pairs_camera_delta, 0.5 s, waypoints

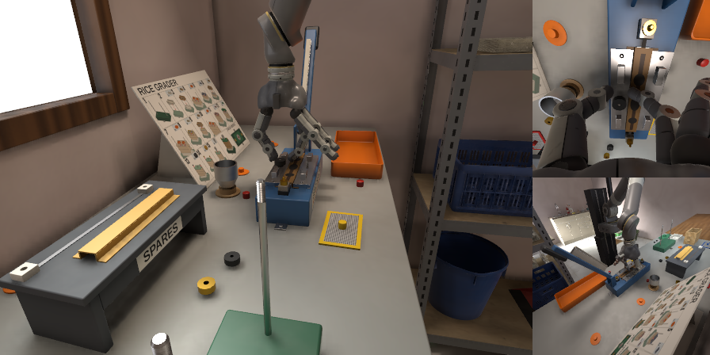R 41 -60 802, 4 92 39, 97 5 -23, 23, tips 0 -25 176, 30 123 159, 0 21 177, -30 122 159. Base. Camera 356, -4 -92 -39

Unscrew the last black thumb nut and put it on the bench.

position x=+2 y=+15 z=-38 rotation rx=+0.2 ry=-0.1 rz=+0.1 grip=+3 thumb thumb_x=+0 thumb_y=+0 thumb_z=+0 index index_x=+0 index_y=+2 index_z=-2 middle middle_x=+0 middle_y=+3 middle_z=+1 ring ring_x=+0 ring_y=+3 ring_z=-3 | base forward=+0 left=+0 turn_left=+0.0
